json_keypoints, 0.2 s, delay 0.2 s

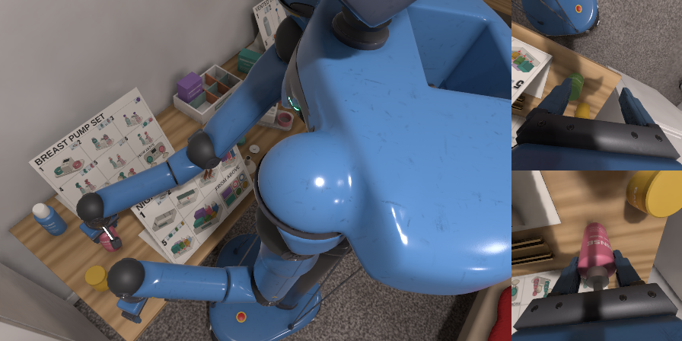R 572 61 112, 18 -11 -98, 50 86 0, 57. L 375 261 183, 0 0 -100, 25 97 0, 84. Base. Camera 162 433 1131, -3 -55 -83, -99 -10 10
{"right": {"points": [550.5, 73.2, 229.4, 552.6, 27.1, 112.0, 591.4, 93.9, 112.0]}, "left": {"points": [374.8, 260.8, 303.0, 387.9, 310.9, 182.9, 361.5, 210.3, 183.1]}, "base": [0.0, 0.0, 0.000]}

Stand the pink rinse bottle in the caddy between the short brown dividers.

{"right": {"points": [550.8, 73.3, 235.1, 554.6, 30.3, 117.7, 589.9, 91.0, 117.6]}, "left": {"points": [379.9, 260.0, 302.8, 395.7, 309.4, 182.7, 368.4, 209.1, 182.8]}, "base": [-0.1, -0.1, 0.000]}
